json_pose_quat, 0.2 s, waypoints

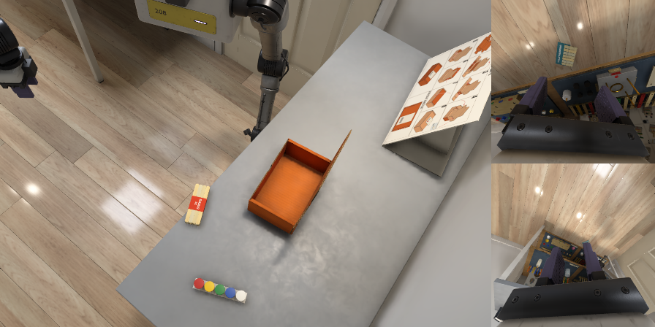R 434 -310 1014, 2 1 -100, -95 -31 -2, 34. L 70 296 320, 8 7 -99, -64 77 0, 80. Base. Camera 935 392 1893, -46 -8 -88, -28 96 6
{"right": {"position": [0.434, -0.310, 1.014], "rotation": [0.007, -0.809, 0.587, -0.005], "gripper": 0.034}, "left": {"position": [0.070, 0.296, 0.320], "rotation": [0.048, -0.338, 0.940, 0.019], "gripper": 0.080}, "base": [0.000, 0.000, 0.000]}

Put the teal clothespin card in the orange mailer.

{"right": {"position": [0.434, -0.311, 1.014], "rotation": [0.006, -0.809, 0.587, -0.005]}, "left": {"position": [0.070, 0.295, 0.320]}, "base": [0.001, 0.002, -0.024]}
